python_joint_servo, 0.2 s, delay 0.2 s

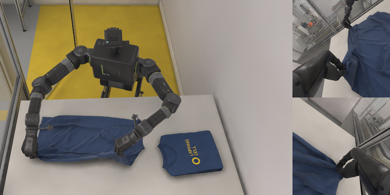R joints 86 33 -60 58 58 -65 15, 736 -286 843, 2 0 -100, 100 9 2, 0, tips 16 36 125, 20 51 126, 9 51 127, -13 47 122, -28 48 109. L joints 102 39 -74 66 107 -70 -33, 650 190 949, 4 -8 -100, -51 85 -9, 0, tips 14 -36 125, 21 -49 125, 6 -49 126, -12 -47 122, -27 -49 109. Torso joints 171. Base. Camera 1531 393 2465, -65 -7 -76, -19 98 8
right.servo_j([1.505, 0.585, -1.039, 1.014, 1.016, -1.132, 0.257])
right.gripper.move(0.000)
right.move_thumb(0.016, 0.036, 0.125)
right.move_index(0.020, 0.051, 0.126)
right.move_middle(0.009, 0.051, 0.127)
right.move_ring(-0.013, 0.047, 0.122)
right.move_little(-0.028, 0.048, 0.109)
left.servo_j([1.784, 0.684, -1.297, 1.159, 1.867, -1.223, -0.581])
left.gripper.move(0.000)
left.move_thumb(0.014, -0.036, 0.125)
left.move_index(0.021, -0.049, 0.125)
left.move_middle(0.006, -0.049, 0.126)
left.move_ring(-0.012, -0.047, 0.122)
left.move_little(-0.027, -0.049, 0.109)
torso.move(0.171)
base.move(0.000, 0.000, 0.000)

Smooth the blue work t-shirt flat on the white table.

right.servo_j([1.503, 0.590, -1.033, 1.005, 1.028, -1.133, 0.241])
right.move_thumb(0.019, 0.072, 0.107)
right.move_index(0.019, 0.032, 0.117)
right.move_middle(0.005, 0.039, 0.120)
left.servo_j([1.771, 0.705, -1.298, 1.171, 1.856, -1.208, -0.570])
left.move_thumb(0.019, -0.073, 0.107)
left.move_index(0.019, -0.029, 0.115)
left.move_middle(0.004, -0.039, 0.120)
left.move_ring(-0.012, -0.048, 0.122)
